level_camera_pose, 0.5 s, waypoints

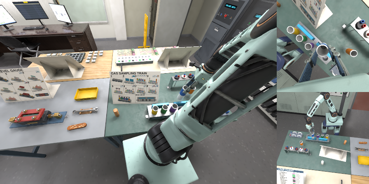R 340 498 421, -19 98 9, 41 0 91, 43. Base. Head -16 52. Camera 754, 0 79 62, 100 0 0
R585624355481598509541500591043 B500500500 E500500

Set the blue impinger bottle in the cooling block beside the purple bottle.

R589637339481598508541501591028
